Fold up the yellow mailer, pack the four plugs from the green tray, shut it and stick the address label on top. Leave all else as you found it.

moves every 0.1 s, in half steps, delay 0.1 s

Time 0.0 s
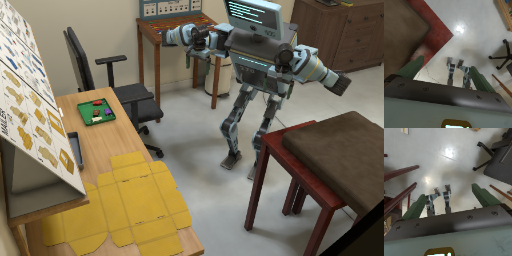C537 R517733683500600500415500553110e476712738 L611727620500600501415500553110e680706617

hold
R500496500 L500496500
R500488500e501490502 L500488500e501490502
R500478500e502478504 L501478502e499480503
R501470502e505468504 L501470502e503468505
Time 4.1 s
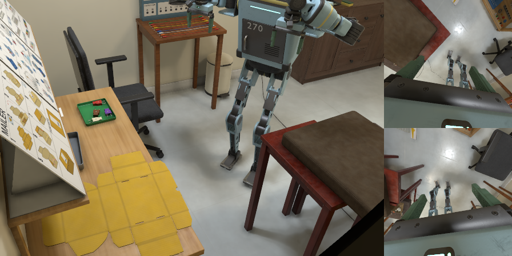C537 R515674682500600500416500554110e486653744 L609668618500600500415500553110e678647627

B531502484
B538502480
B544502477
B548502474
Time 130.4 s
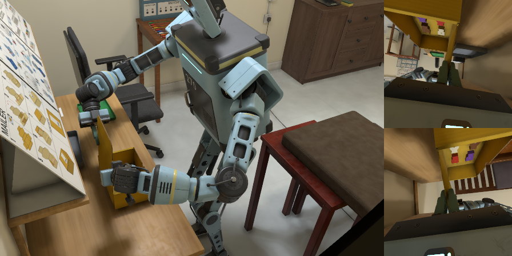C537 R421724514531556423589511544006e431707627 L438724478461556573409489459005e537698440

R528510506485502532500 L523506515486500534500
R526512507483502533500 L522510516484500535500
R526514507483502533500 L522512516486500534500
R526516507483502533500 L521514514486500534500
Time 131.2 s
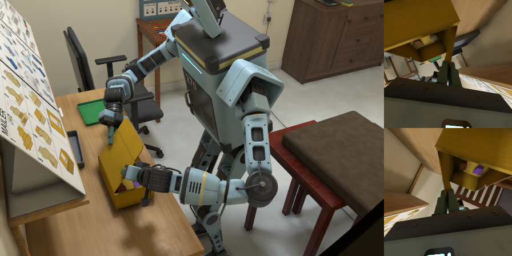C537 R432729518505546412571560536006e439716642 L448729483435545562427440468005e560701439

Re508510503 L502504504
hold
L503498496
L520488481499500503500
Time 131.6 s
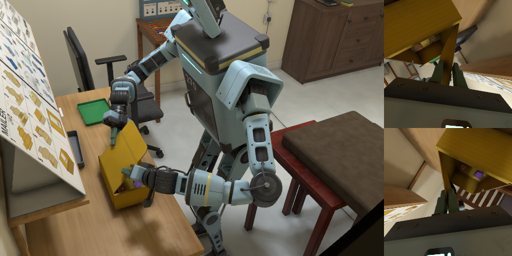C537 R433730519501544410567566533006e440718643 L450730484432541560432433470022e563702440

L538476460499500507503e544464489
L552468449496502511500
L554462443494500514507
L549448442488494517500
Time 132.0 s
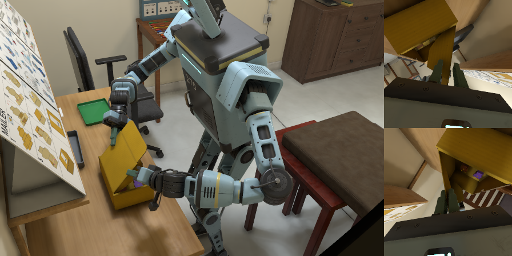C537 R433730518501543410567567533006e441718643 L457726476430539560435430471025e572695438

L537438450483490515508
L516448483486490498500
L498462514492492479500
L489466528497492472508
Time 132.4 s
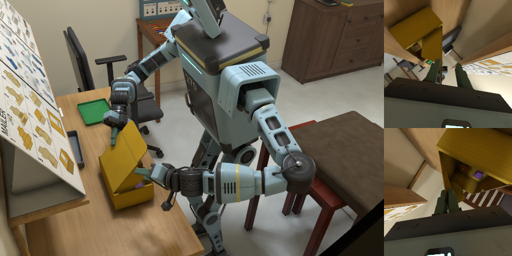C537 R433730518501543410567567533006e441718643 L465714467424540552442423475037e582678436

L488472533498492470500e469504491
R500502500 L487476536498492465507
L481476543499490462500
L474478554498488461504
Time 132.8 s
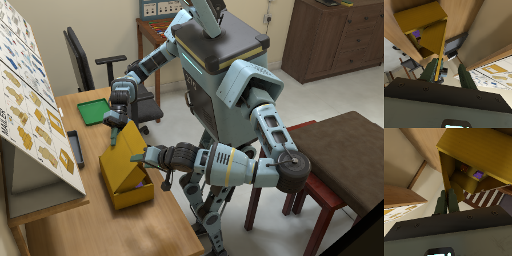C537 R433730518501543410567567533006e441718643 L462707474433558547427437473052e575678434

L461480565497488463500
L449484573496488466505
L445490577495488469500
L444492580495488469505
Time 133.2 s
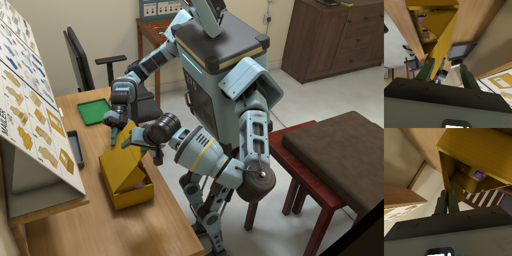C537 R433730518501543410567567533006e441718643 L454703488448575540415458468061e548689434

L445492582495486469500
L447492581495488469500
L464494557496492479500
L485498523498496492500
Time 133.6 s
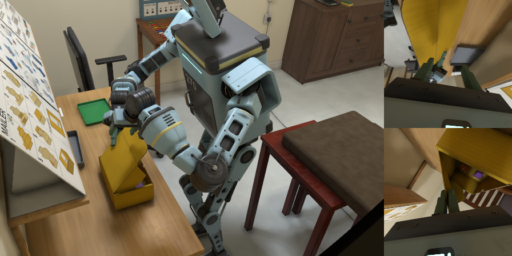C537 R433730518501543410567567533006e441718643 L442702506464587533411478461066e515688444

hold
hold
R500502500500500500500 L512514505500500500503
L524528512500500500507
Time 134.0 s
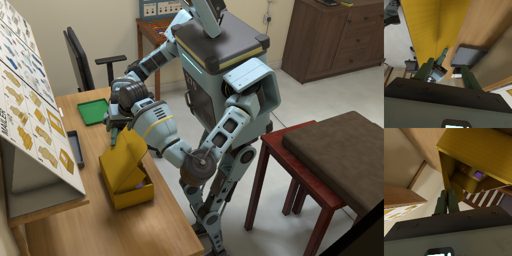C537 R433730518501543410567567533006e441718643 L441701508467589531411481459066e511687447

L531532516
L530532514500500500507
L523536511
L518542509502502499505
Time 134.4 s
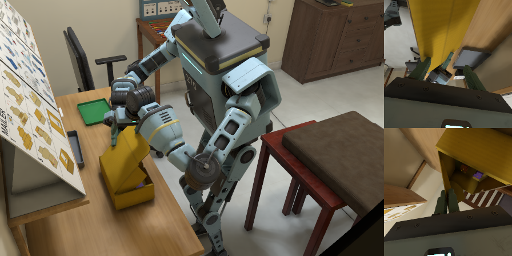C537 R434730518502543410566567533006e441718643 L446708511466589531411480459080e515691446

L509546504
L503546501
L495546498
L488548495
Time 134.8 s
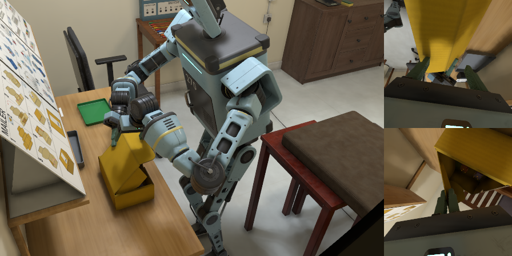C537 R434731518501544410566567534006e441718643 L449716512467589532411481460085e519696446

L482544491
L478538489
L473532487
R503498501496498500500 L473530487
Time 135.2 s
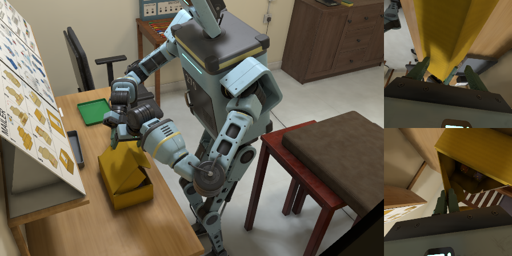C537 R433731518500544410566567533006e441718643 L445724511467589532410482460085e520699447

R508504503492498511500 L487532493
R514512506487500522500 L503534501
R518516509484500526500 L511538504
R520520508484498526500 L509536504
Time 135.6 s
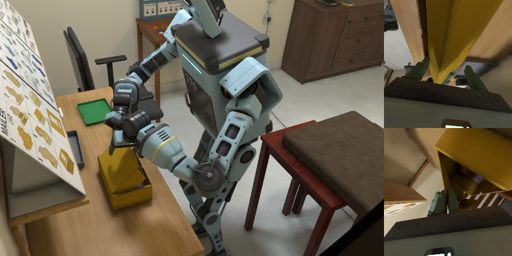C537 R434732519496540408560575530006e444721645 L443731510468589532410482460085e521701448

R517522507487498527500 L506536504
R516522505487498527500 L504530503
R516522505487496527500 L503524501
R513524504488498524500 L503516501
